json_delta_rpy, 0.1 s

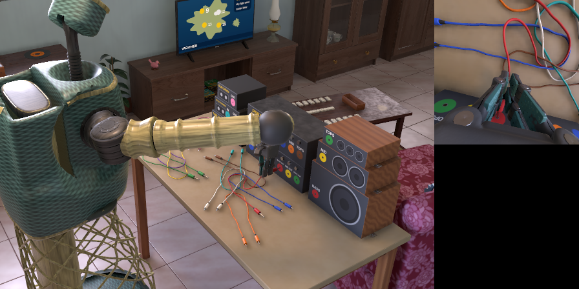R 738 -212 59, -1 0 -100, 2 100 0, 7. Base. Camera -526 -1670 1350, 49 70 -52, 83 -56 1

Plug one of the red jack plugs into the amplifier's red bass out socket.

{"arm": {"position": {"x": 4.7, "y": 0.1, "z": 0.0}}}
